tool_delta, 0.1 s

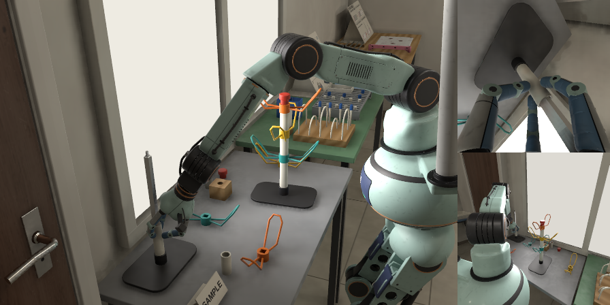R -216 717 1038, -51 85 12, -81 -53 26, 23, tips 0 -15 143, 21 9 145, -19 8 145. Base. Camera 830, -2 43 90, 100 4 0

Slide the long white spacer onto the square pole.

R500499501500500500508t500494501i504502500m496502500 B500500500
